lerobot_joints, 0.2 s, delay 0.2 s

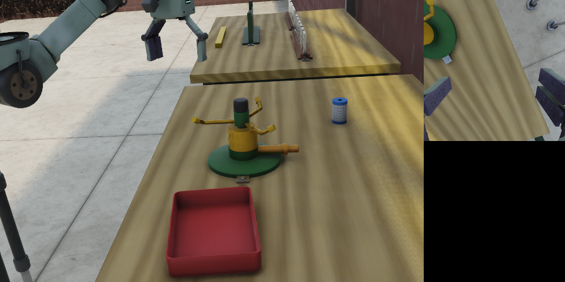R joints -35 115 64 105 57 103 61, 589 -185 181, -1 -4 -100, -62 78 -3, 115. Torso joints 547. Base. Camera 339 -1166 431, 28 87 -41, 94 -34 -8
{"j1.pos": -34.9, "j2.pos": 115.0, "j3.pos": 64.2, "j4.pos": 105.2, "j5.pos": 57.1, "j6.pos": 103.4, "j7.pos": 60.7, "grip.pos": 96, "t1.pos": 547.3, "forward.pos": 0.0, "left.pos": 0.0, "turn_left.pos": 0.0}

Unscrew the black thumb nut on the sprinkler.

{"j1.pos": -15.8, "j2.pos": 115.8, "j3.pos": 71.6, "j4.pos": 89.8, "j5.pos": 62.4, "j6.pos": 105.4, "j7.pos": 74.8, "grip.pos": 49, "t1.pos": 547.3, "forward.pos": 0.0, "left.pos": 0.0, "turn_left.pos": 0.0}
